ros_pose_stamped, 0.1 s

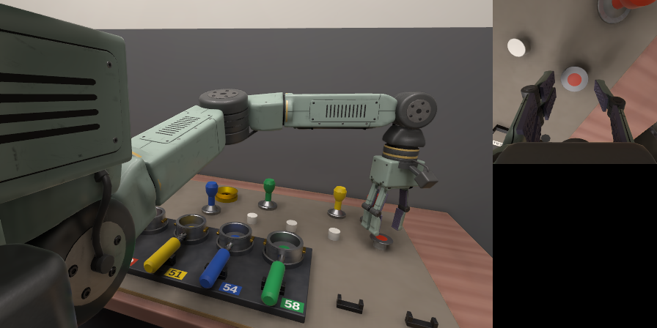R 676 -373 70, 0 0 -100, 51 -86 0, 57. Base. Camera 78 -225 336, 92 27 -27, 30 -95 6
pose: {position: {x: 0.6762, y: -0.3729, z: 0.0700}, orientation: {x: -0.964, y: -0.266, z: 0.001, w: 0.001}}
gripper: {position: 0.0575}
base: {forward: 0.0000, left: 0.0000, turn_left: 0.000}

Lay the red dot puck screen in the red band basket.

pose: {position: {x: 0.6763, y: -0.3727, z: 0.0672}, orientation: {x: -0.964, y: -0.266, z: -0.001, w: 0.000}}
base: {forward: -0.0002, left: -0.0001, turn_left: 0.000}
